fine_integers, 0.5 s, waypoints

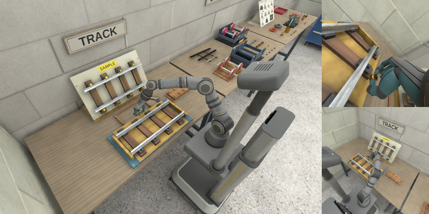R 487 302 66, 0 5 -100, 10 99 5, 7, tips 15 25 90, 15 52 92, 5 37 54. Base. Camera -126 750 969, 46 -49 -74, -69 -72 4
48672,30181,6599,1617,31349,795,737,1471,2467,9028,1535,5181,9151,537,3746,5440,0,0,0

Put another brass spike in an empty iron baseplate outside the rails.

47091,43430,6688,99,31389,897,0,1525,2754,8912,1588,4821,9010,539,3748,5431,-1,-7,0
